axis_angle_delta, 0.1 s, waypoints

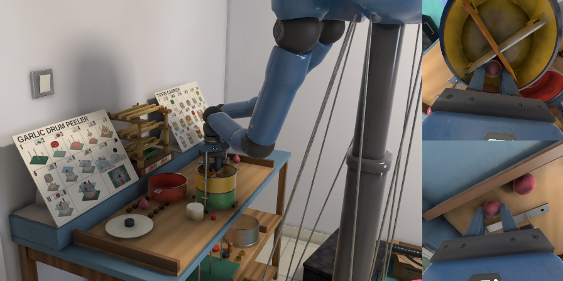R 556 -447 816, 0 1 -100, -97 25 0, 35. L 434 -82 891, 0 0 -100, 71 71 0, 34. Base. Camera -168 1253 1480, 40 -87 -30, -91 -42 3

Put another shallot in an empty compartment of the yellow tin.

right position: 0.0 0.0 0.1; rotation: -0.32 -0.06 -0.94 0.5; gripper: 0.1
left position: 0.1 0.0 0.1; rotation: -0.66 -0.75 0.05 0.1; gripper: 0.0
base: 0.0 0.0 0.0
